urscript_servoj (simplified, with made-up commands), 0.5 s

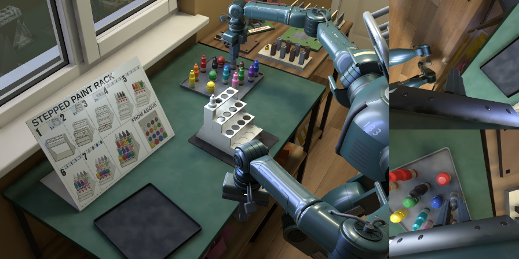R joints 116 82 -122 58 96 -87 16, 375 -677 825, 1 0 -100, -65 -76 -1, 17. L joints 113 42 -107 108 -74 84 -43, 429 163 883, 0 0 -100, 96 -27 0, 0. Torso joints 253. Base. Camera 564 838 1766, -1 -75 -66, -100 2 0
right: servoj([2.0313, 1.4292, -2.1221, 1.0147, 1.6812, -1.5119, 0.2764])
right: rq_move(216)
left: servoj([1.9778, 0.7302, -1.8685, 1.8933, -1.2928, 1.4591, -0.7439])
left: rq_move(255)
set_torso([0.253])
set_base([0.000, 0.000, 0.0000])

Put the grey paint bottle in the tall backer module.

right: servoj([2.1751, 1.4322, -1.9907, 1.1566, 1.5762, -1.7537, 0.4195])
right: rq_move(254)
set_base([0.000, 0.000, -0.0004])
